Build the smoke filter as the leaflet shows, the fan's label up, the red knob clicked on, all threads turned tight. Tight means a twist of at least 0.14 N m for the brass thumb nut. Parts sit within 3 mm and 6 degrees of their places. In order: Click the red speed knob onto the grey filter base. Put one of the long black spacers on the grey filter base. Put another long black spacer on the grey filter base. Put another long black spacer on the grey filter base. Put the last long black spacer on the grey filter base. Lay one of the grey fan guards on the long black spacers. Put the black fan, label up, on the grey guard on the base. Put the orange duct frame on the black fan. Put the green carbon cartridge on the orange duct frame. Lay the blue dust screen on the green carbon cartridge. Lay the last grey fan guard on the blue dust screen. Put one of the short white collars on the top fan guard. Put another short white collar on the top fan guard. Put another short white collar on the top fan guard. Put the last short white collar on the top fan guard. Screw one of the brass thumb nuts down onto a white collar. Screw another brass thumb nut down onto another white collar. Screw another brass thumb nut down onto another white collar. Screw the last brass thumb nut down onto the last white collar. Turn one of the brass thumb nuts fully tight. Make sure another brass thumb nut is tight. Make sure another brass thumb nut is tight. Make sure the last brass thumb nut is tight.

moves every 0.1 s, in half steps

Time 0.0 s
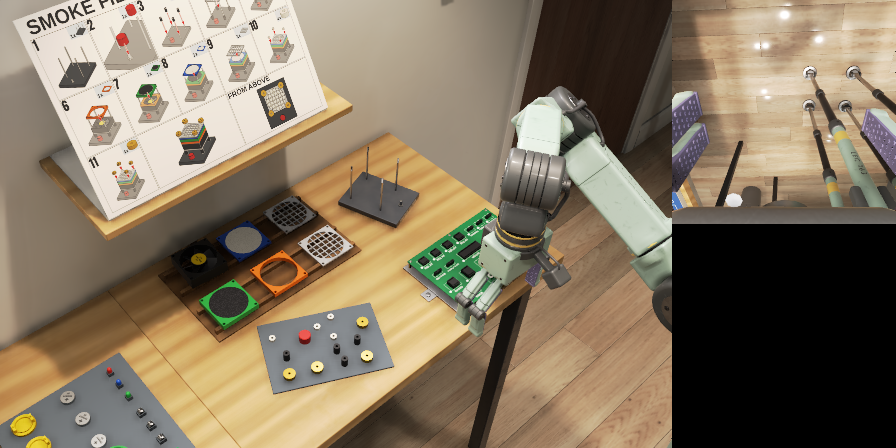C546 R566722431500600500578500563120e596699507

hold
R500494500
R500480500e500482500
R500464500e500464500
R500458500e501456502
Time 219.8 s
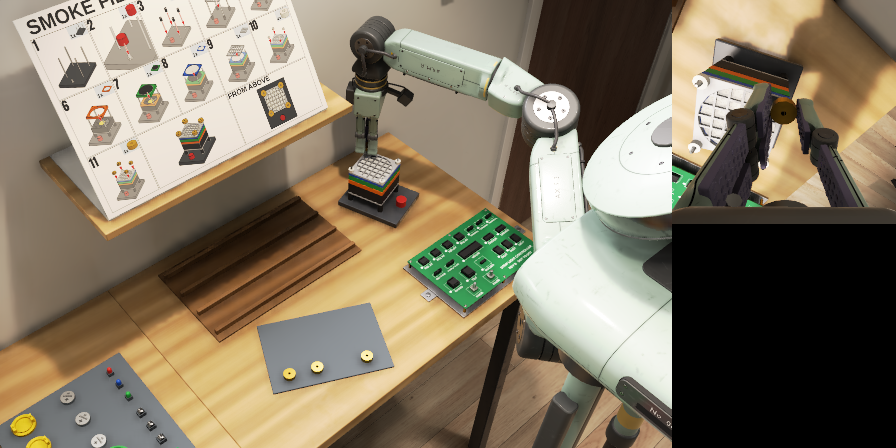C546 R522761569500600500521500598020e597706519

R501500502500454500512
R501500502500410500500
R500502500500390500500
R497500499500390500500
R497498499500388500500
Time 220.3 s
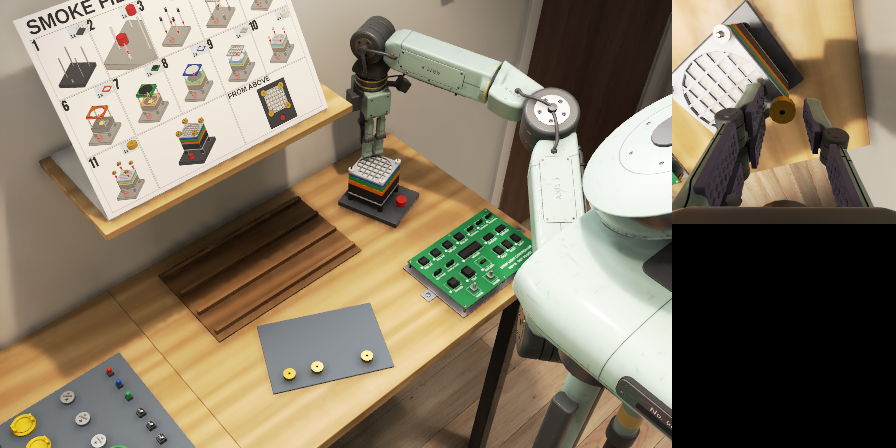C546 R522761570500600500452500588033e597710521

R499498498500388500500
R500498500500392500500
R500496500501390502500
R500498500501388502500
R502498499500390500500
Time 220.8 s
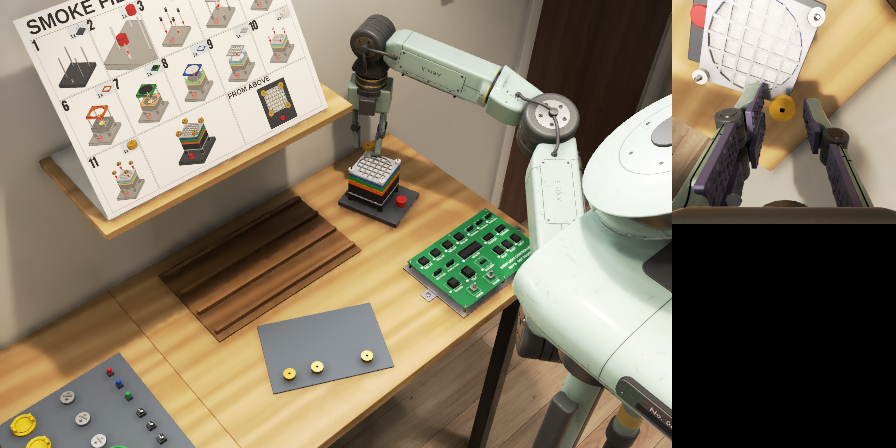C546 R522760569499600500400499507033e598714522

R500496500502388499500
R497496499500390500500
R500496500500390500500
R500498500500388500500
R502498499500388500500
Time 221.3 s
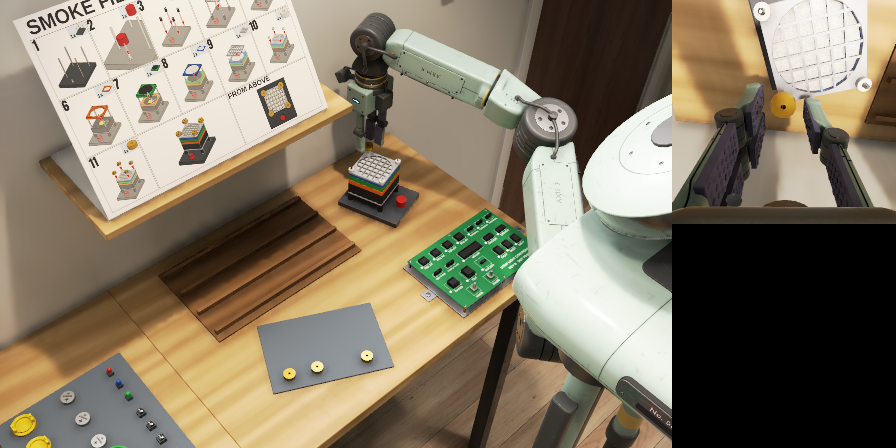C546 R522759569500600500441500419033e597717524

R502498499500390500500
R500496500500390500500
R500494500500396500500
R504482494500428500500
R511472486500466500500
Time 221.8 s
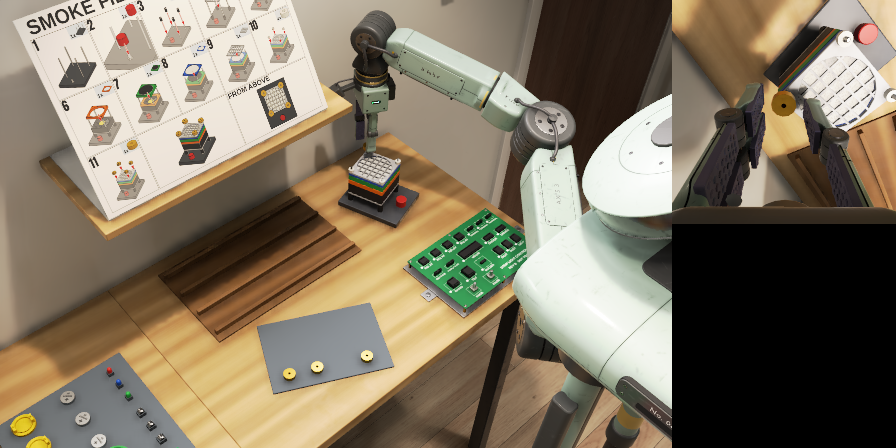C546 R522758569500600500523500403033e597719524

R527474467500482500500
R543482444500480500500
R554492424500478500500
R556496408500476500500
R549502398500476500500e582484473
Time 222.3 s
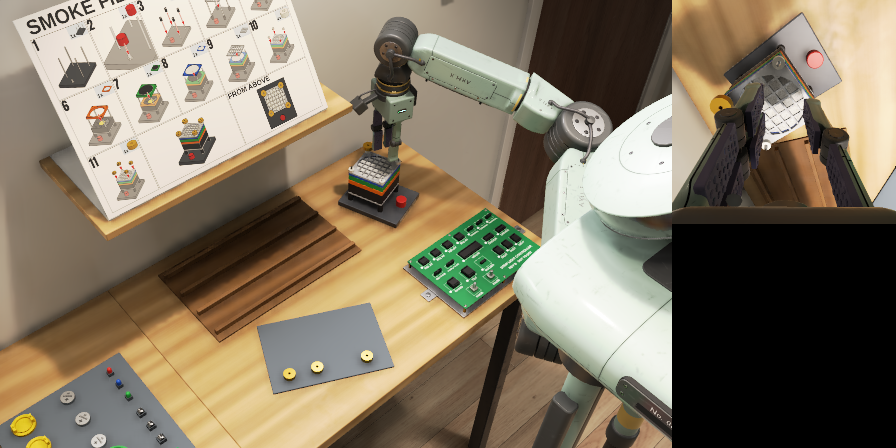C546 R533753553499600501544501410033e614717521

R538506392497476499500e568478471
R521512388497476499500
R509518389497476499500
R493522389497474499500
R481524391497476499500
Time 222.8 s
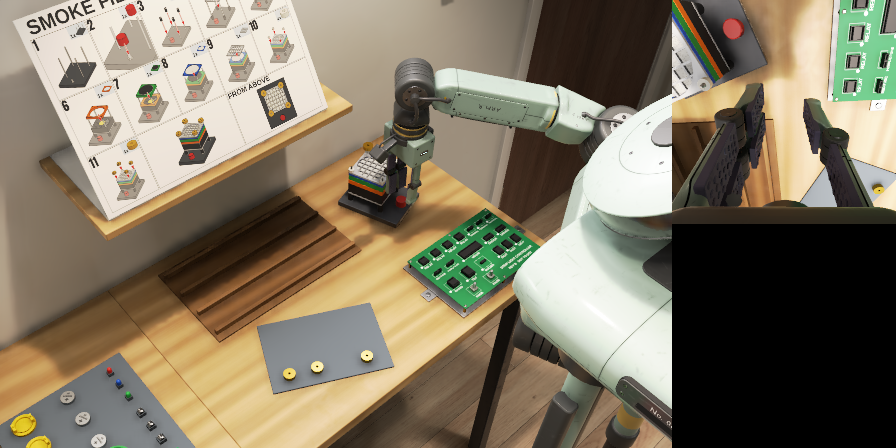C546 R538756528500600502561501421033e626715516

R467526390496476500500
R459524396497476499500
R455526397497474499500
R453526396498474501500e434510524
R453526396498476501500e423512525
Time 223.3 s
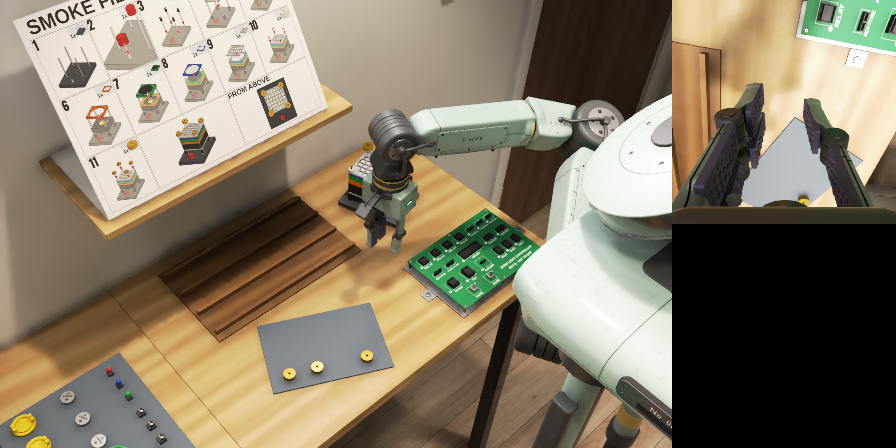C546 R528763498500600501579500439033e614715520

R454526398498476501500
R457528396498476501500
R464528396498476501500
R474530396498478501500
R487532401498478501500
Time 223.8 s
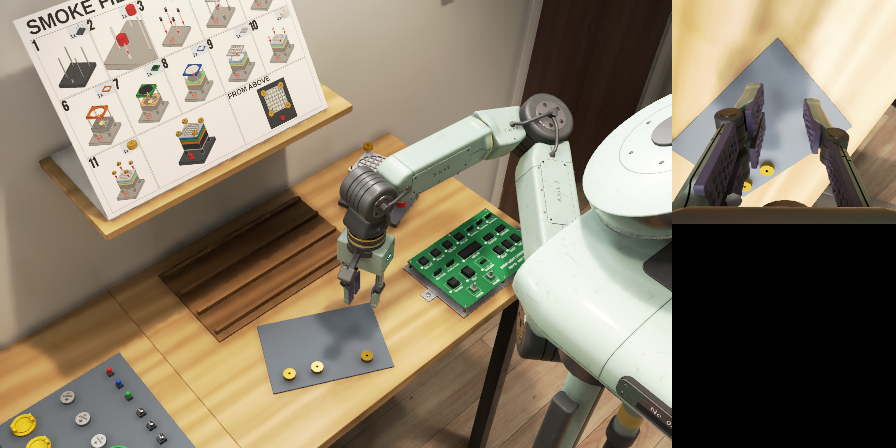C546 R518770471500600501590500457033e592714523

R502534410498478501500
R510532424498480501500
R509524446498486501500
R507516466498492501500
R504508483
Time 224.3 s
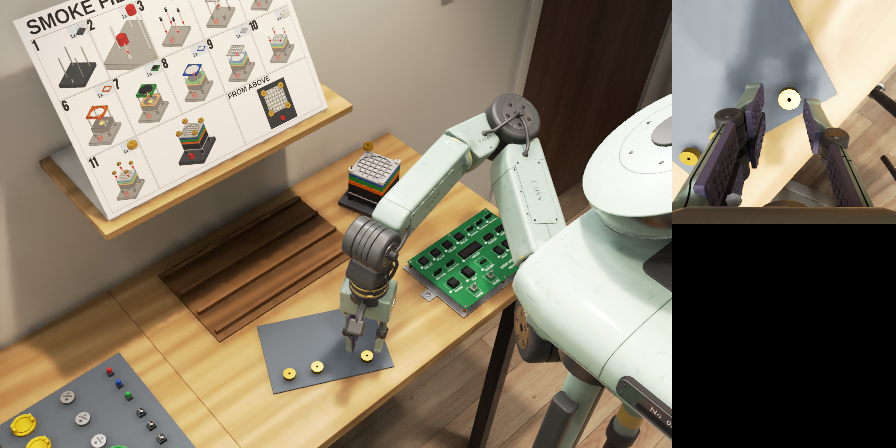C546 R519777454500600500596500471033e579713521

R502502495500498500500
hold
hold
R500510500
R503522501
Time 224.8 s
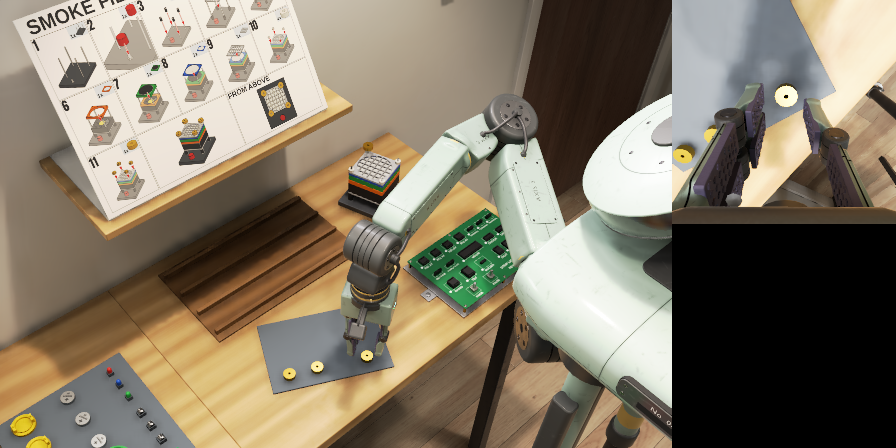C546 R519778453500600501596500472033e578713521

R502528499
R502526499
R502522499
R500516500
R500508500
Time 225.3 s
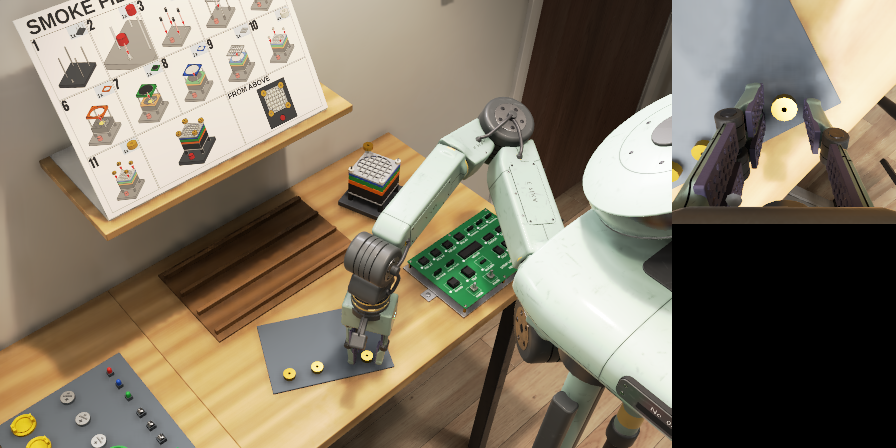C546 R520785453500600500596500472033e577716522

R500502500
hold
R500500500500500500482
hold
hold
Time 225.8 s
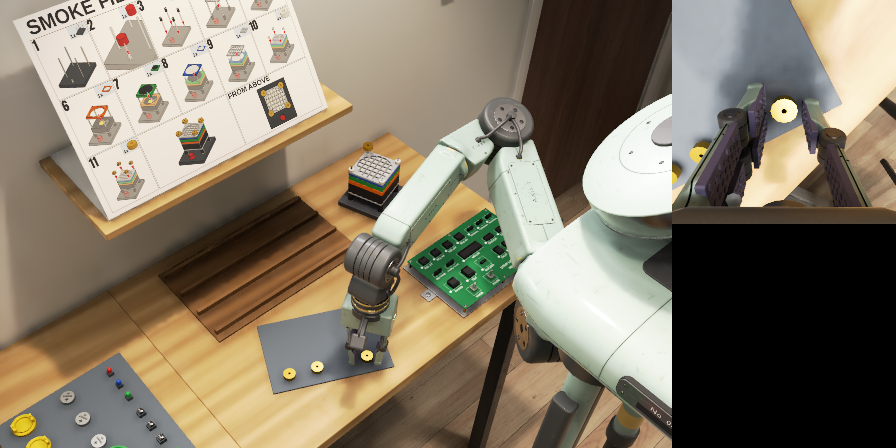C546 R520785453500600500596500472026e577716522

hold
hold
hold
R500496500
R500478500500500500493
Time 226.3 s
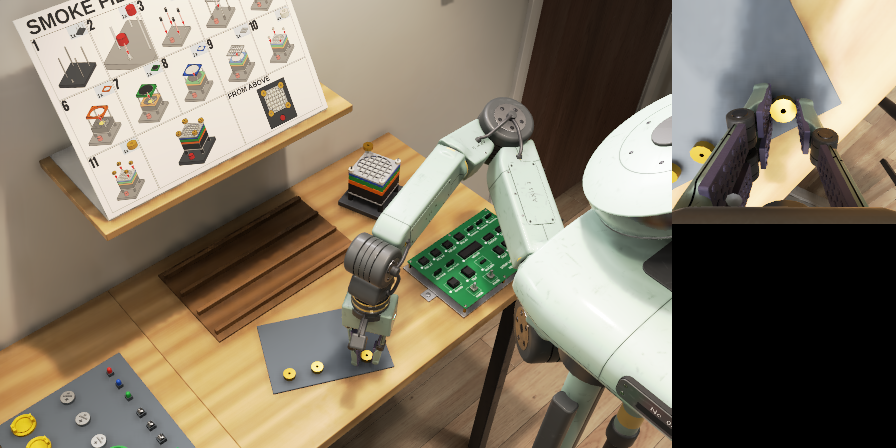C546 R520784453500600500596500472020e577716522

R499456503500500500504
R495438513500496500500
R493430529499490498500
R488442553499478498500
R485456576500468500500
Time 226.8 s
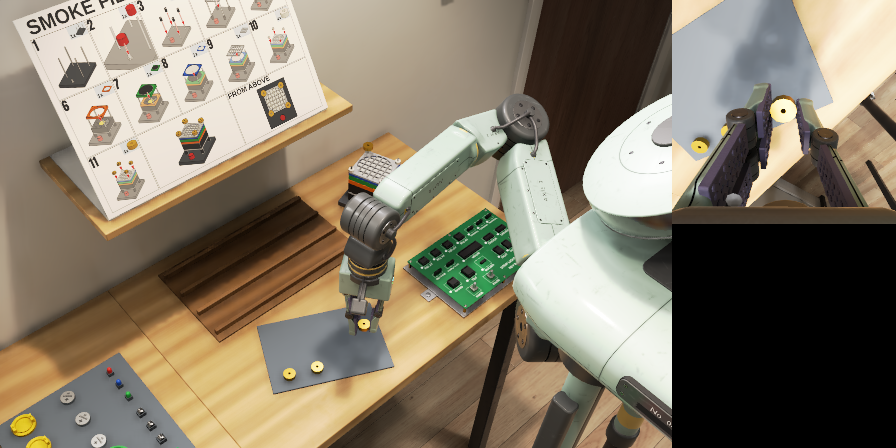C546 R518769461500600500599500483020e583714522

R495468589500462500500
R507470597502460499500
R521468600502460499500e571516504
R530470600502460499500e583494495
R537470595502460499500e585478485
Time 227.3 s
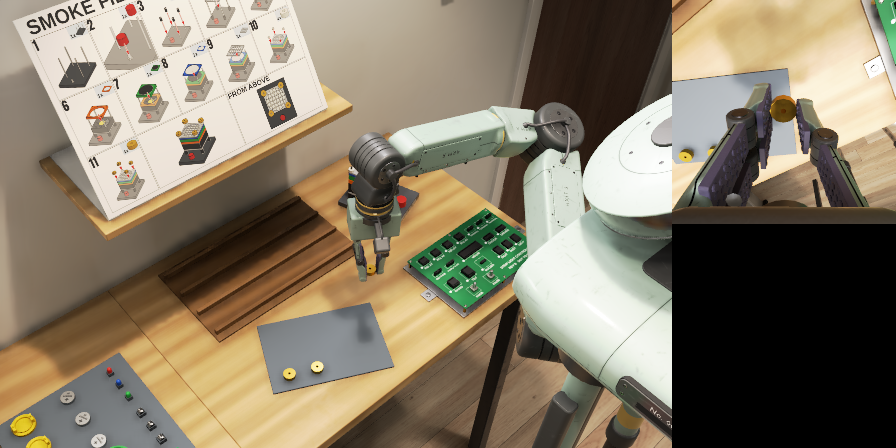C546 R522761486500600499598500519020e600720524

R540470592502460499500e581486485
R542470593502460499500e576484480
R542472593502460499500e566492482
R543476595502460499500e560486478
R540480598500458500500e551494482
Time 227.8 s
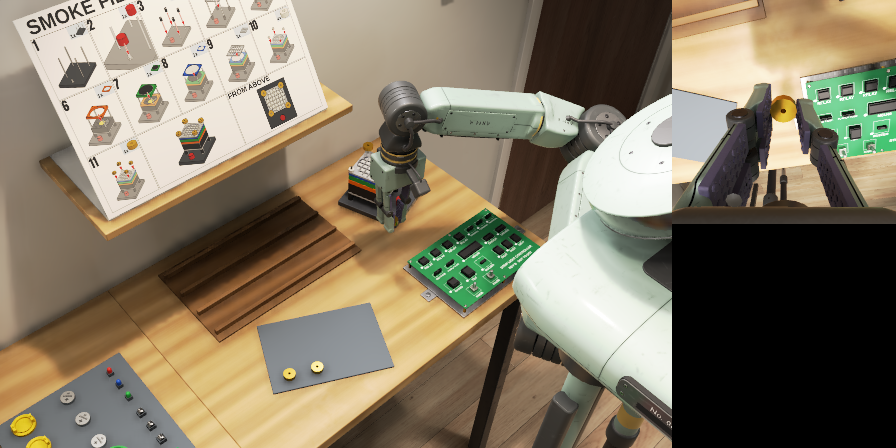C546 R533754510500600500585500552020e619717519

R530486600500458500500e536486482
R515494600502460499500e513498494
R494498603504462500500e486508508
R479502596503464501500
R468504582502466499500
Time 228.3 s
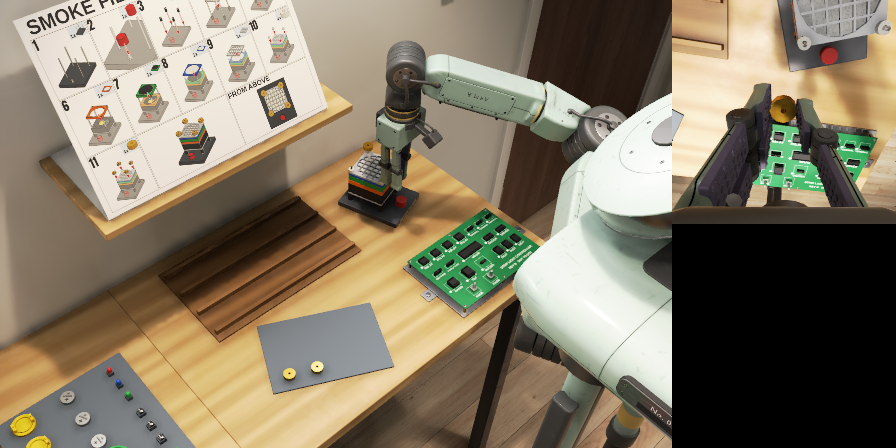C546 R535752534500600499565501576020e620718519

R467504564502470499500
R472504545503476501500
R480504528503484501500
R489502514
hold
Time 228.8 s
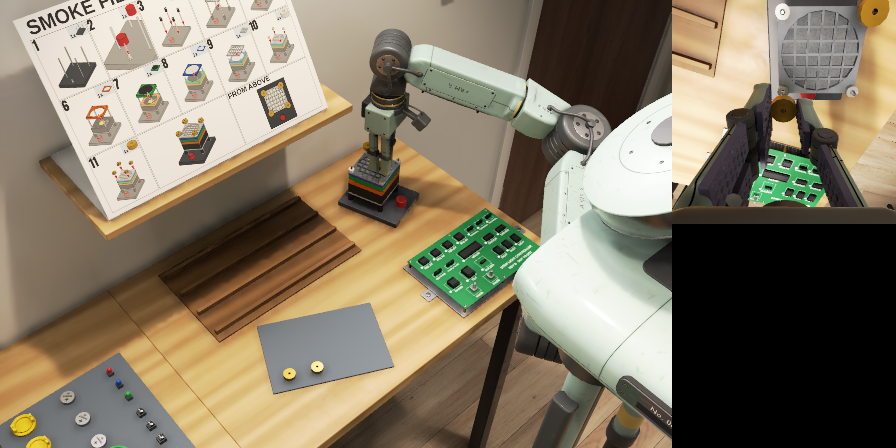C546 R529753545500600500550500587020e612719522

hold
hold
R499510498
R501520497
R502526499
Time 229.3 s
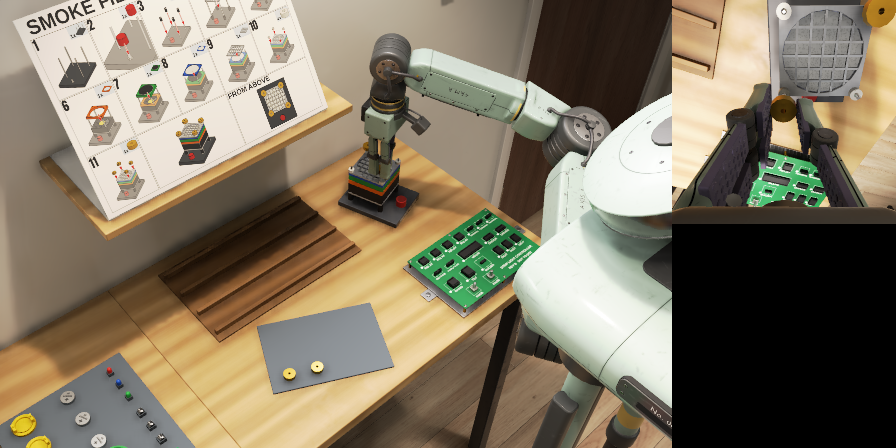C546 R529755545500600500550500587020e612721523

R500522500
R500516500
R500512500
R500510500
R500508500498504501500
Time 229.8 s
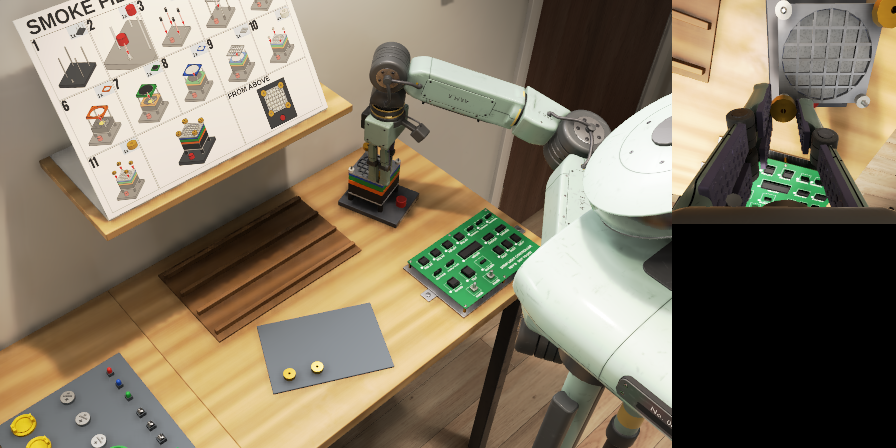C546 R529760545500600500550500587020e613723523

R500506500500528500500
R500504500500556500500
R499500498500584500500
R499500498500602500500
R497500499500612500500
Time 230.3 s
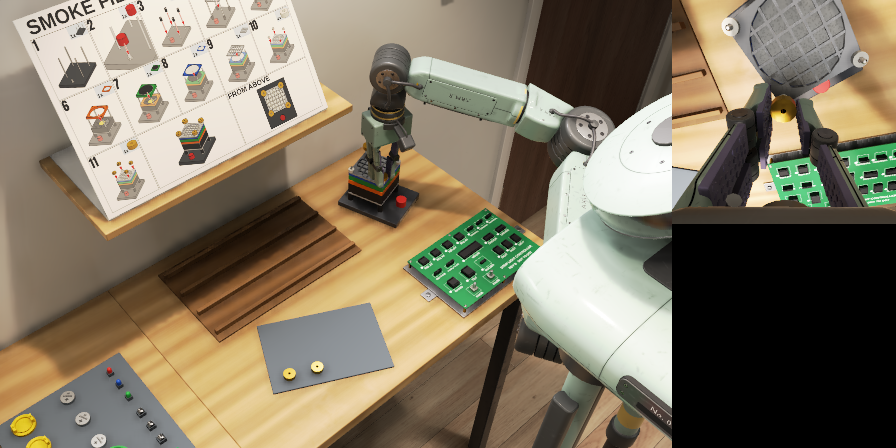C546 R529760545500600500588500547020e614720522

R497500499500616500500
R497500499500614500500e503468488
R497500499500614500500
R498500501500614500500
R498500501500614500500
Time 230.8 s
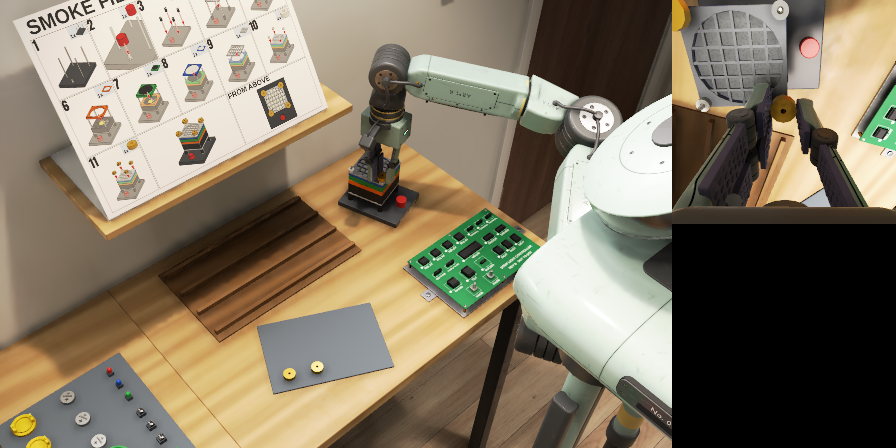C546 R529760545500600500580500440020e614712519

R498500501500614500500e498492496
R498500501500618500500
R498500501500614500500e499506503
R498500501500614500500e499502503
R498500501500616500500e499494498
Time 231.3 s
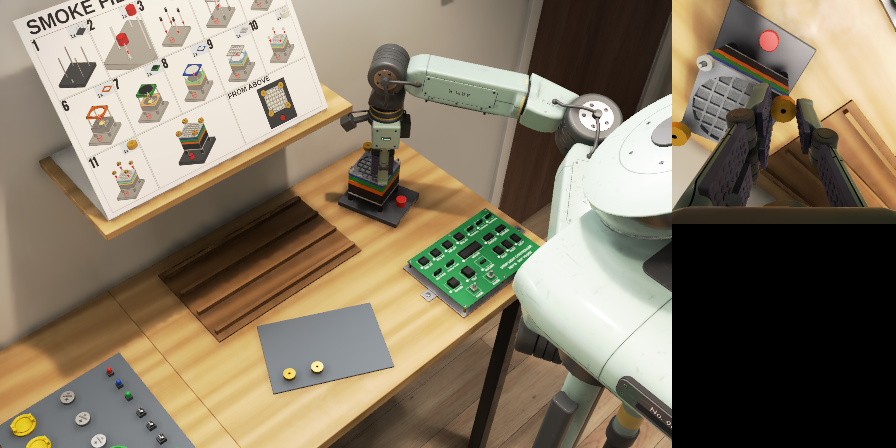C546 R529760545500600500489500401020e614711518

R498500501500616500500e500500500
R498500501500614500500
R500500500500614500500e499506503
R500500500500614500500
R500500500500616500500e501504502
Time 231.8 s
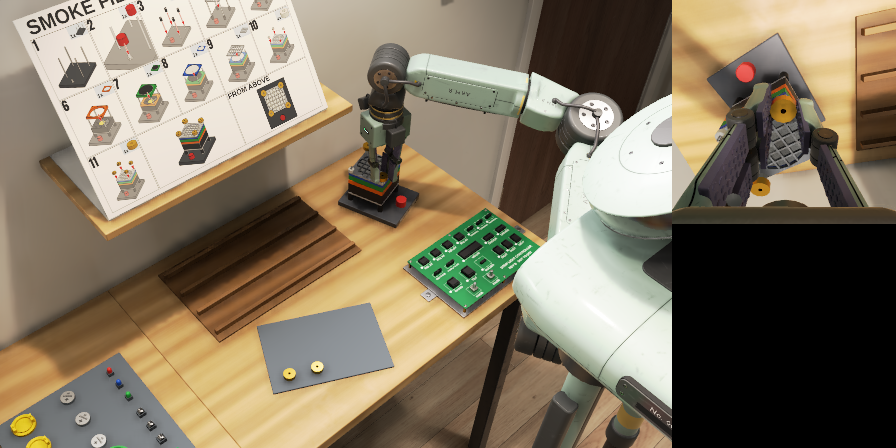C546 R529760545500600500409500459020e614710518

R500500500500614500500e501504502
R500500500500614500500e500500500
R500500500500614500500e501504502
R500500500500614500500
R500500500500614500500e501504502
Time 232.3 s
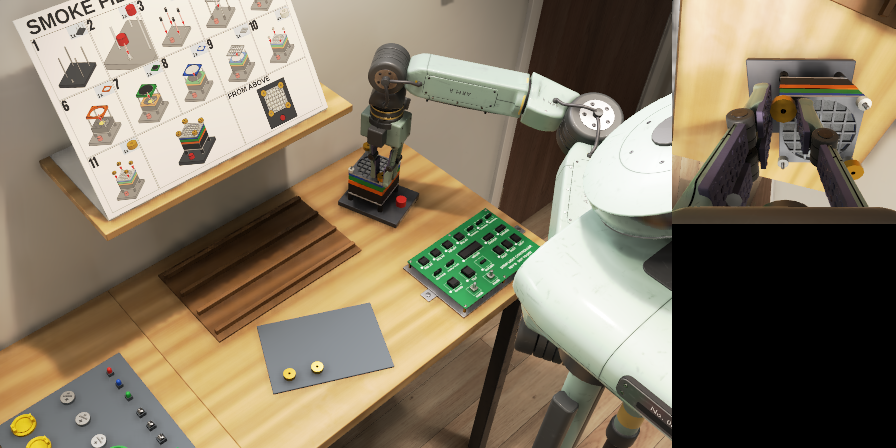C546 R529760545500600500418500557020e614710518

R500500500500614500500e500502500
R500500500498616501500
R500500500500608500500
R500500500500572500500
hold
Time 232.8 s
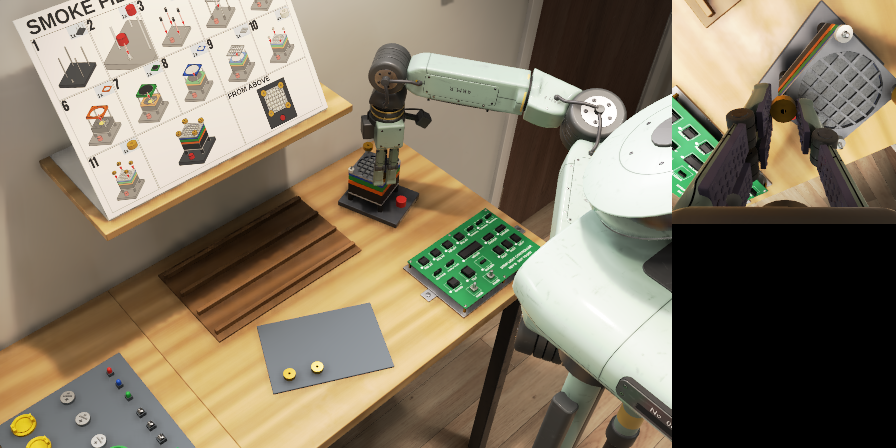C546 R529760545500600500485500599020e614706516

hold
hold
R500500500500454500510
R497500499500408500507
R497500499500386500500e501540517
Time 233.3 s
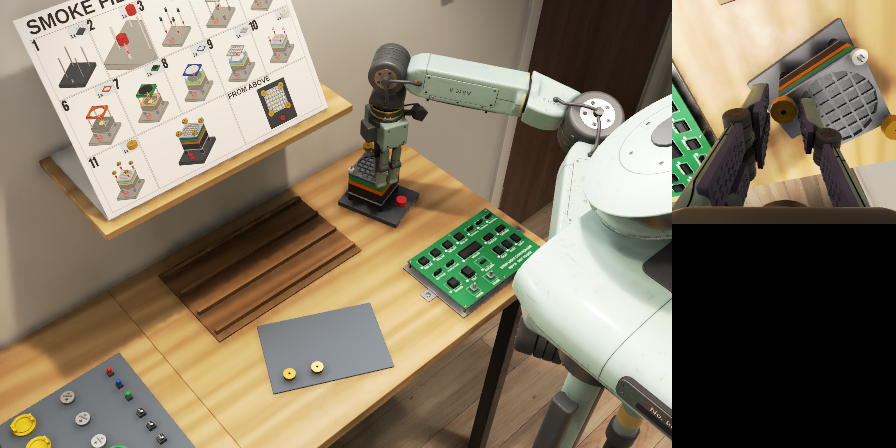C546 R529760545500600500448500586027e614708517

R500500500500386500500
R500502500500386500500
R500500500500386500500
R500500500501386502500
R500500500501384502500
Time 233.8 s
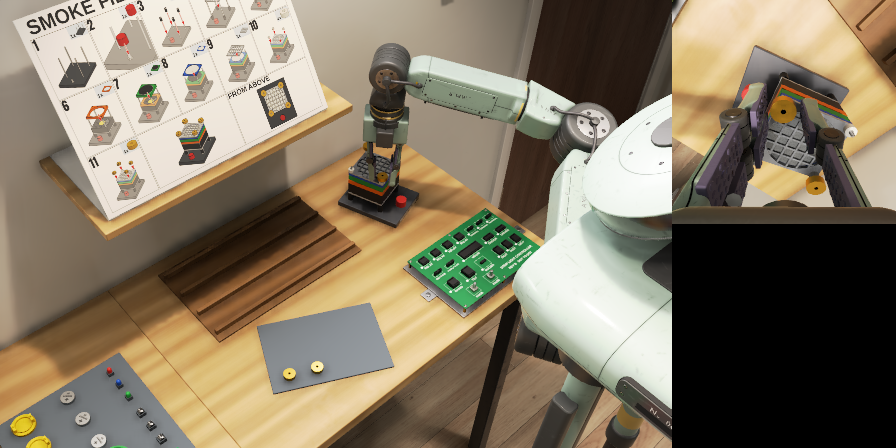C546 R529760545499600500400499499027e614717521

R500502500500386500500
R499500498500386500500e496500502
R500500500502388499500
R502500499502386499500e499492498
R500502500500384500500e501494497
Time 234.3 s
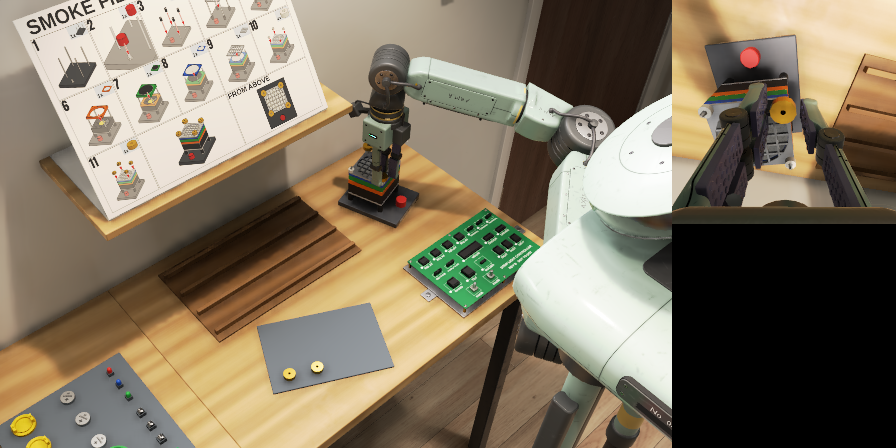C546 R529760545500600500441500419027e614719522

R501500502500388500500
R500498500500388500500e500500500
R500500500500388500500e502496499
R500500500500386500500
R500500500500386500500e498502501
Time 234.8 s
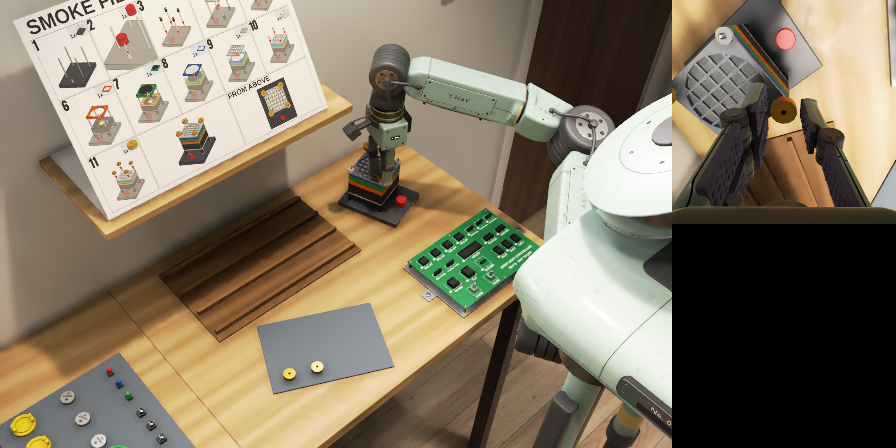C546 R529760545500600500548500412027e614719522

R500500500500384500500e501496497
R501500502500386500500
R501500502500386500500e500500500
R499502503500384500500e499492498
R500500500500388500500
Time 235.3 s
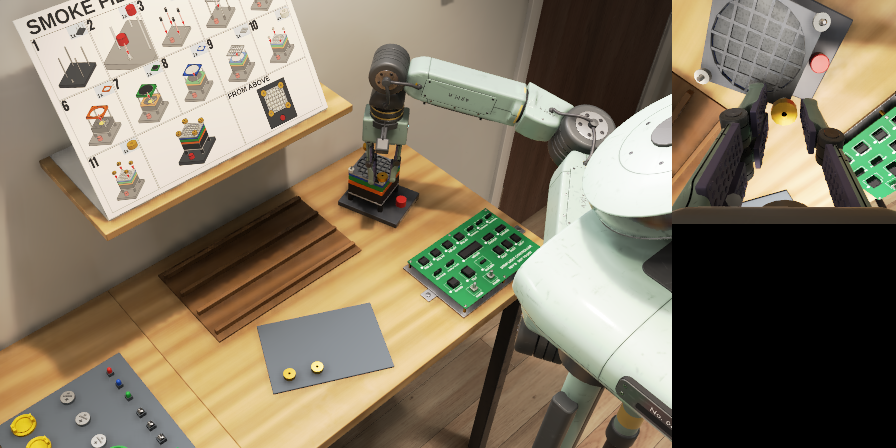C546 R529761545500600500600500496027e614719522

R500498500500388500500e498500501
R500500500500386500500e502498499
R500500500500390500500
R500500500500404500500
R498502501500430500487
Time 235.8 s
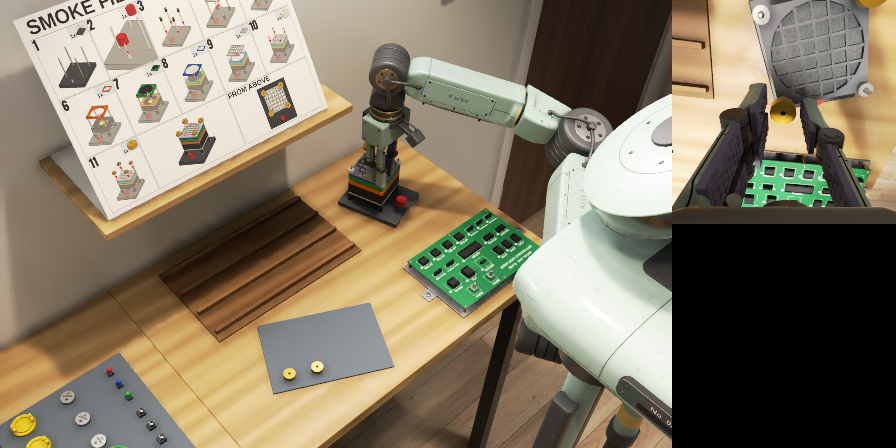C546 R529760545500600500562500578027e613721522

R500500500500486500500
R500500500500538500500
R501500502500580500500e505474491
R501500502500598500500
R500500500500606500492
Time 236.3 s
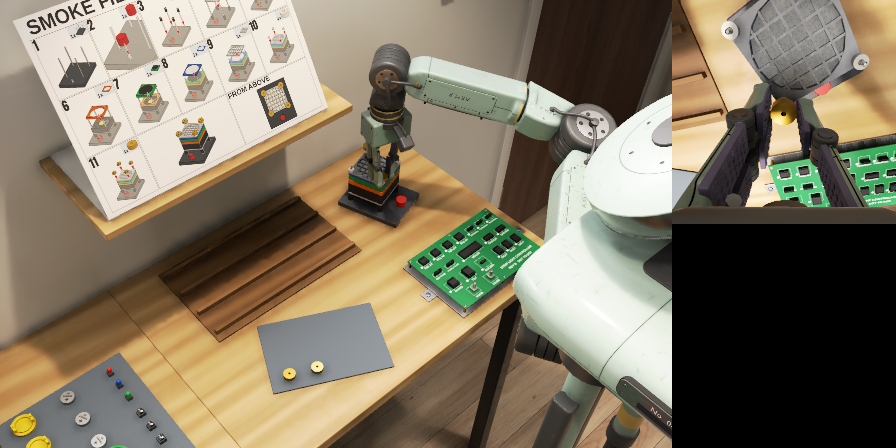C546 R529761545500600500592500538020e614718521

R500500500500608500500
R500500500500606500504
R500500500500606500500
R498500501500610500500
R498500501500606500500e498484494
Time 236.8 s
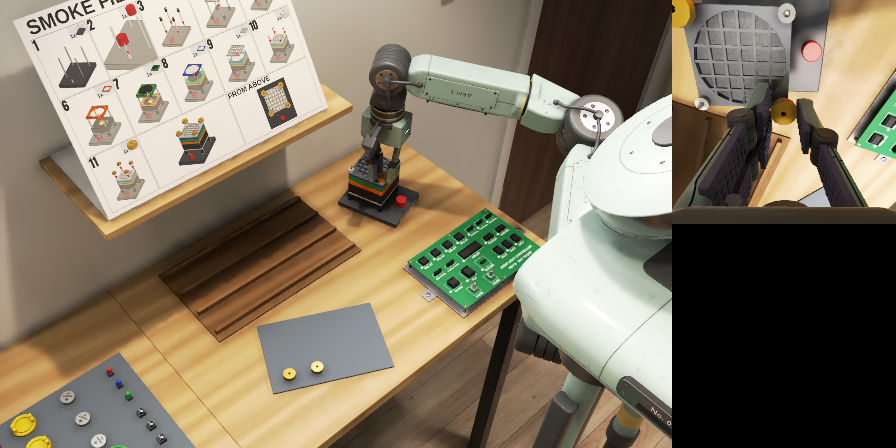C546 R529761545500600500583500445020e615711519

R498500501500606500500e497496499
R498500501500608500500
R498500501500608500500e498502501
R496500502500606500500
R496500502500608500500e499506503
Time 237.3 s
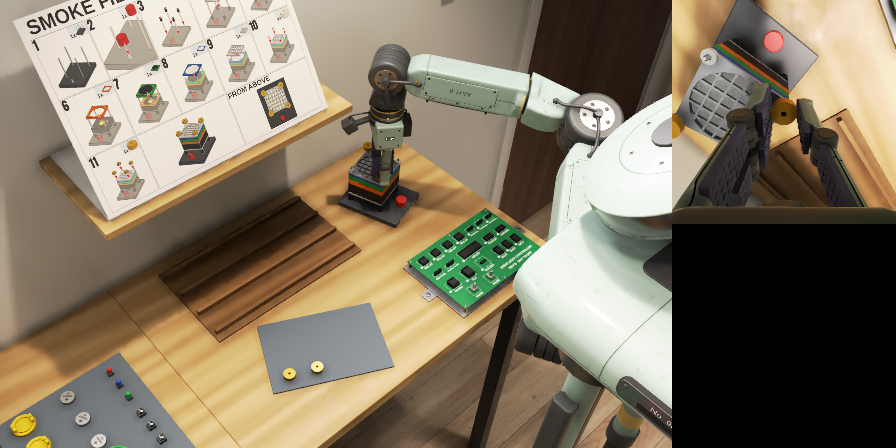C546 R529761545500600499502499400020e614710518

R496500502501608502500e499506503
R496500502501606502500
R496500502501606502500e499504503
R497500503502606499500
R497500503500610500500e497506503
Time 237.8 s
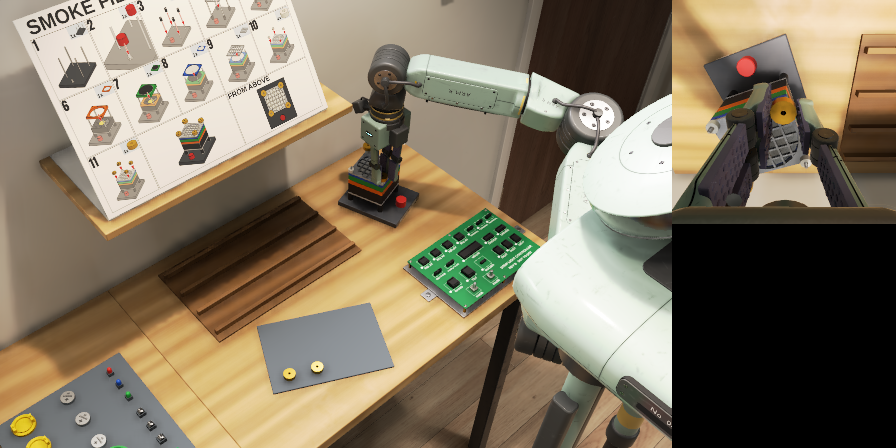C546 R529761545500600500424500435020e614710518

R497500503500606500500e499506503
R499500503501608502500
R499500503502608499500e501504502
R499500503502610499500
R499500503500606500500e497506503
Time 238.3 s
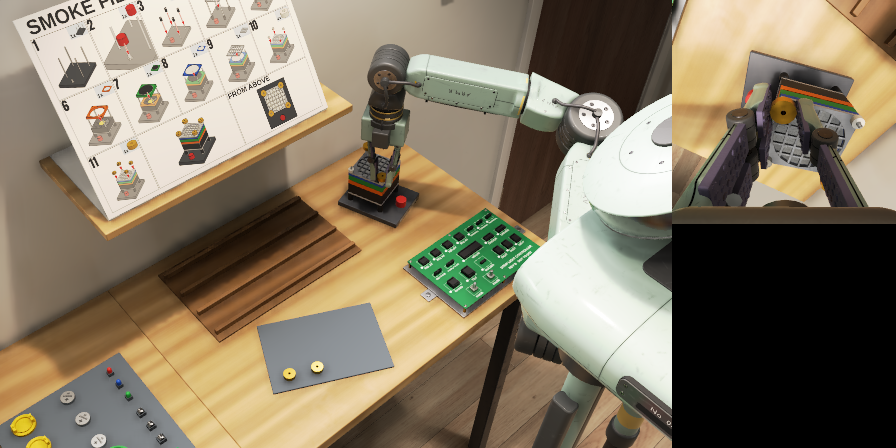C546 R529761545500600500406500534020e614710518

R499500503500606500500e502510504
R499500503500608500500
R499500503500608500500e501494497
R499500503500610500500e500500500
R499500503500602500500
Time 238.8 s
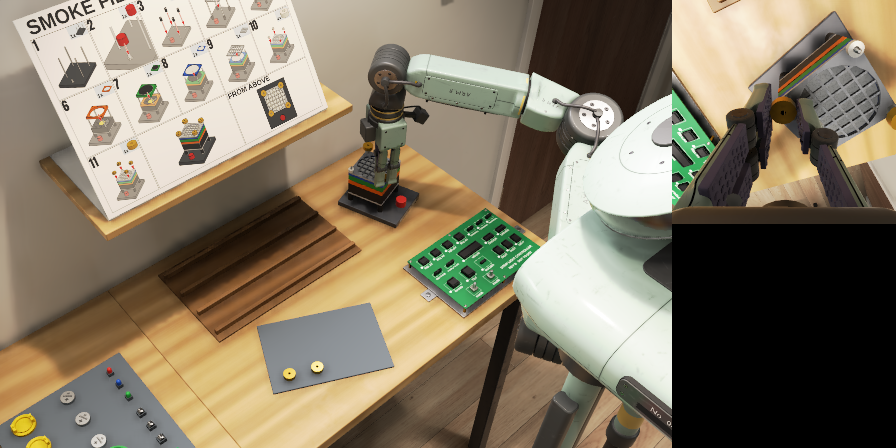C546 R529761545500600499475501597020e614710518

R499500503502562499500
R499500503502524499500
hold
R499500503501500502500
hold
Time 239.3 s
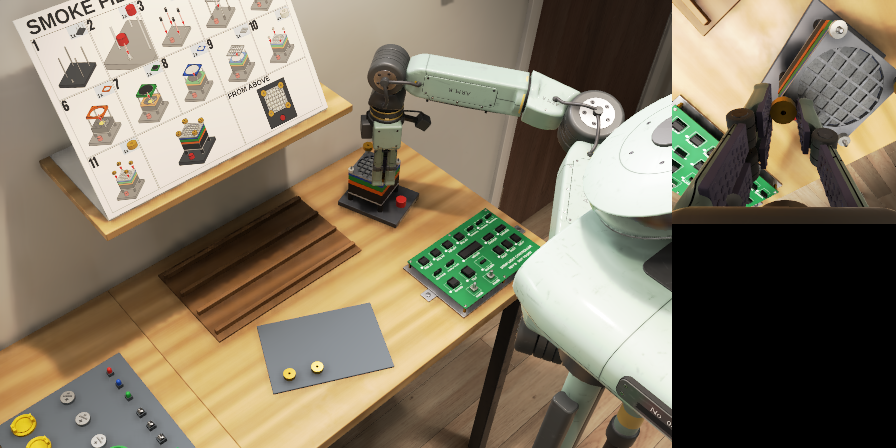C546 R529761545500600500494500600020e614708517

R499500503501492502510
R499500503500456500507
R499500503500418500500
R500500500500396500500e500536515
R499498498501392502500
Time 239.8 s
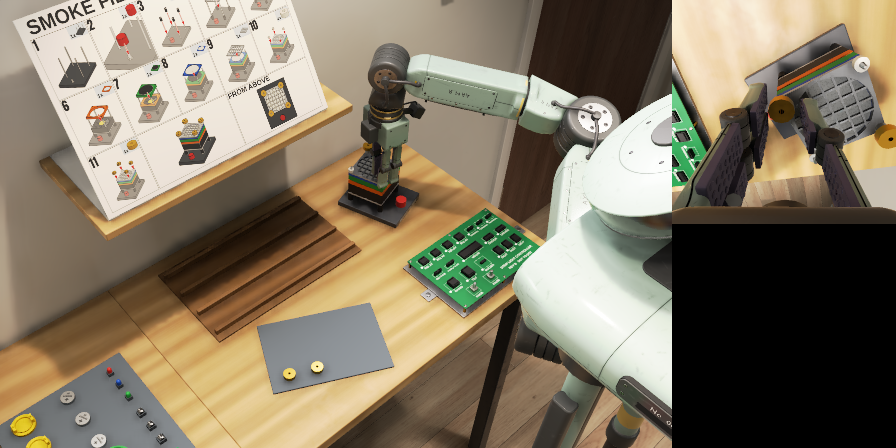C546 R529761545500600500439500579027e614712519

R499500498500392500500
R500502500502394499500
R498500501500394500500
R500500500500394500500
R500500500500392500500e500502500
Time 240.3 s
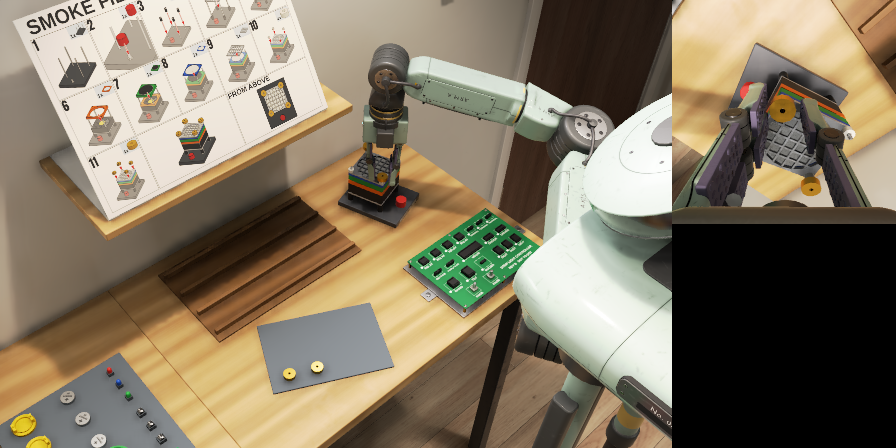C546 R529761545500600500400500495027e613719522

R500500500500394500500
R500500500500390500500
R499500498500392500500e504498498
R500500500500392500500e505490496
R502498499500392500500
